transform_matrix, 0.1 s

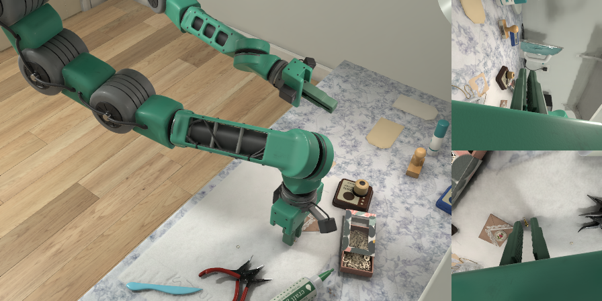R 592 -116 3, 0 0 -100, 0 -100 0, 16. L 517 163 127, 98 1 -17, 17 -29 94, 5. Base. Camera 880 -706 876, -44 57 -70, 78 62 1
right matrix: 1.000 -0.002 0.000 0.592 -0.002 -1.000 0.004 -0.116 0.000 -0.004 -1.000 0.003; gripper: 0.016
left matrix: 0.045 0.169 0.985 0.517 0.956 -0.293 0.006 0.163 0.290 0.941 -0.175 0.127; gripper: 0.005
base: 0.000 0.000 0.000

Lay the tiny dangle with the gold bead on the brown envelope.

right matrix: 1.000 -0.002 0.004 0.592 -0.002 -1.000 0.002 -0.116 0.004 -0.002 -1.000 0.000
left matrix: 0.045 0.169 0.985 0.516 0.956 -0.293 0.006 0.163 0.290 0.941 -0.175 0.127; gripper: 0.008
